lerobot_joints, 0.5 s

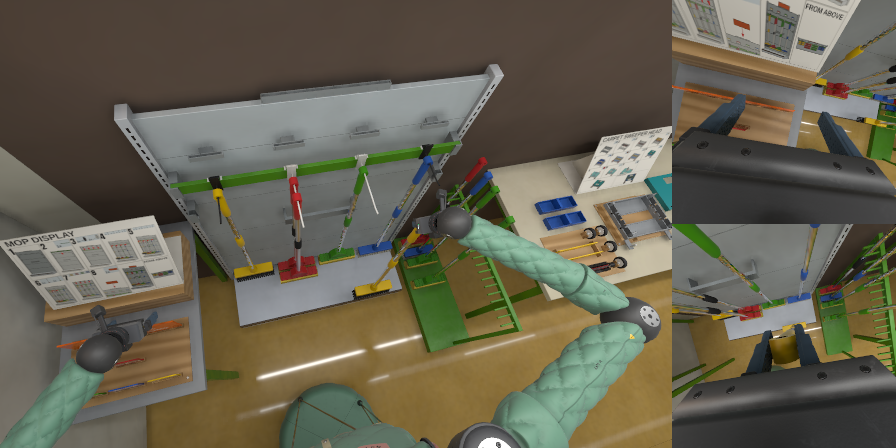R joints 74 77 -73 126 68 -78 53, 673 -418 382, 42 -2 -91, -5 -100 0, 30. L joints 76 90 -89 128 60 -55 44, 622 503 291, 51 -2 -86, -5 -100 0, 102. Torso joints 858. Base. Camera 339 67 1355, 37 -20 -91, -28 -95 9
{"right_j1.pos": 73.7, "right_j2.pos": 77.3, "right_j3.pos": -72.9, "right_j4.pos": 126.5, "right_j5.pos": 67.9, "right_j6.pos": -77.7, "right_j7.pos": 53.1, "right_grip.pos": 27, "left_j1.pos": 75.7, "left_j2.pos": 90.3, "left_j3.pos": -89.5, "left_j4.pos": 128.0, "left_j5.pos": 60.0, "left_j6.pos": -55.5, "left_j7.pos": 44.3, "left_grip.pos": 93, "t1.pos": 858.0, "forward.pos": 0.0, "left.pos": 0.0, "turn_left.pos": 0.0}

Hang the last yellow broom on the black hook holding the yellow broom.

{"right_j1.pos": 74.7, "right_j2.pos": 62.8, "right_j3.pos": -73.2, "right_j4.pos": 129.3, "right_j5.pos": 63.4, "right_j6.pos": -86.9, "right_j7.pos": 67.2, "right_grip.pos": 23, "left_j1.pos": 75.7, "left_j2.pos": 90.4, "left_j3.pos": -89.5, "left_j4.pos": 128.1, "left_j5.pos": 59.9, "left_j6.pos": -55.3, "left_j7.pos": 44.4, "left_grip.pos": 93, "t1.pos": 857.7, "forward.pos": 0.0, "left.pos": 0.0, "turn_left.pos": 0.0}
